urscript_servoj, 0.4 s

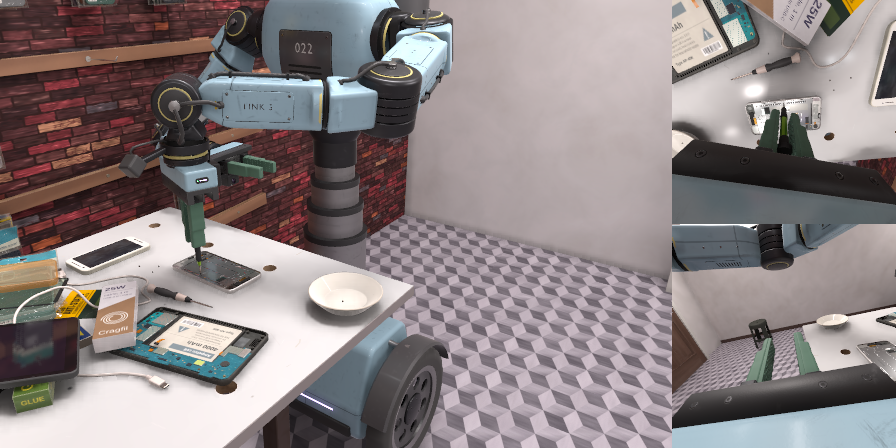R joints 27 31 -54 113 -66 36 -69, 325 69 119, -5 100 0, 100 5 -1, 28. L joints 79 22 -79 72 78 -93 -151, 542 125 77, 0 0 -100, -34 -94 0, 14. Torso joints 193. Camera 1041 752 427, -75 -54 -39, -58 81 0
servoj([0.4705, 0.5349, -0.9452, 1.9662, -1.1502, 0.6220, -1.2128]) # right
rq_move(190) # right
servoj([1.3730, 0.3780, -1.3788, 1.2552, 1.3627, -1.6227, -2.6392]) # left
rq_move(222) # left
set_torso([0.193])

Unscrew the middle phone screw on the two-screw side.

rq_move(189) # right
servoj([1.3590, 0.3786, -1.3672, 1.2542, 1.3479, -1.6229, -2.4688]) # left
rq_move(255) # left
